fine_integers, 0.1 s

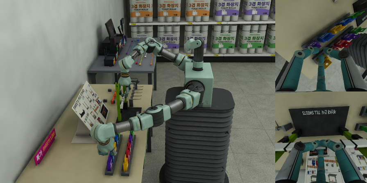R 518 6 193, 5 3 -100, 48 88 5, 2, tips 0 -8 143, 5 0 145, -12 6 146. L 496 558 132, 3 -49 -87, 5 -87 49, 15, tips 0 16 146, 13 -7 146, -13 -8 146. Base. Camera 128 1670 1052, 16 -89 -44, -99 -16 -3
51796,585,19344,7721,30057,575,200,0,-843,14304,534,-18,14467,-1190,580,14585,49639,55814,13209,26311,806,210,1476,0,1558,14647,1329,-743,14642,-1337,-752,14641,0,0,0

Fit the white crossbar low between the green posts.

52777,606,18710,7750,30054,587,2840,0,1183,12861,-2563,-1420,11576,2171,-1241,11700,49650,55817,13215,26311,808,208,1522,0,1571,14651,1354,-768,14656,-1362,-777,14655,-4,-15,-4
